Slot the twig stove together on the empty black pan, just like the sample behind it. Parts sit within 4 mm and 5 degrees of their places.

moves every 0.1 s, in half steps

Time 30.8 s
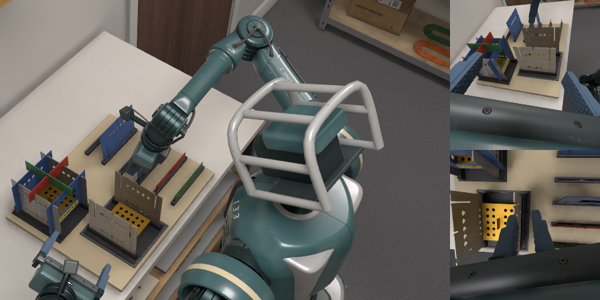C551 R481810482464593508525501597020e547751537 L464786409515538591586540469110e494825333

R484508545496464498500
R486506543497462499500
R483506543497462499500
R483506543499462498500
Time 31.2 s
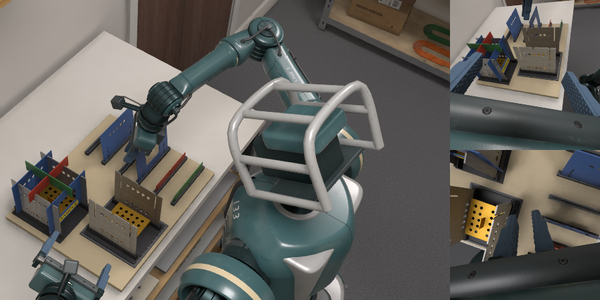C551 R478812491464593496497503600020e554757543 L464786409515538591586540469110e494825333

R484508545499462498500
R486506543497464499500
R486506543497464499500
R486506543497464499500
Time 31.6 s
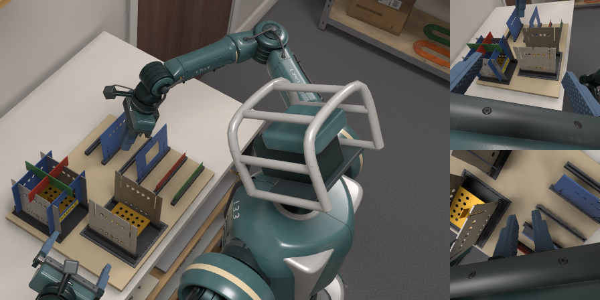C551 R474813501468594485469505595020e558762546 L464786409515538591586540469110e494825333

R486508543497462499500e505512504
R487506545497462499500
R486506546497462499500
R486506543497462499500
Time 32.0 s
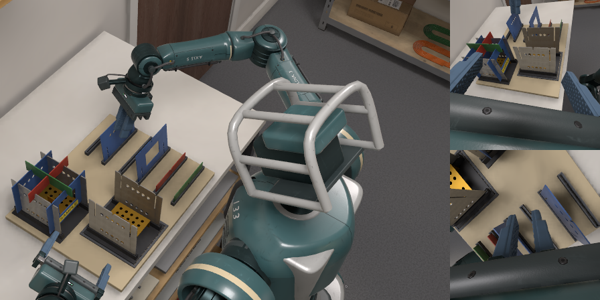C551 R471814511475593474444508582020e557765546 L464786409515538591586540469110e494825333

R487508545499462498500
R487506545500464500500
R487506545498464501500
R488506540497466499500
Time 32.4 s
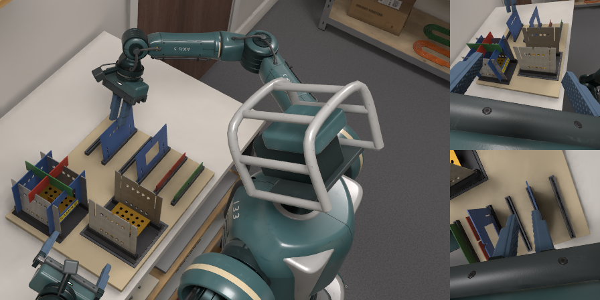C551 R468816521484593467423510563020e552768544 L464786409515538591586540469110e494825333

R491506533499472498500
R493504522500482500500
hold
hold
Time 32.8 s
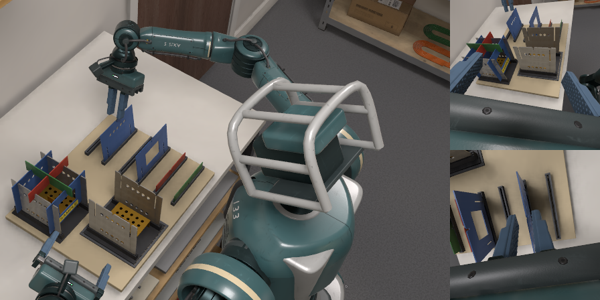C551 R467817526490593464415511551020e548769541 L464786409515538591586540469110e494825333

hold
hold
R501510502
R503522501
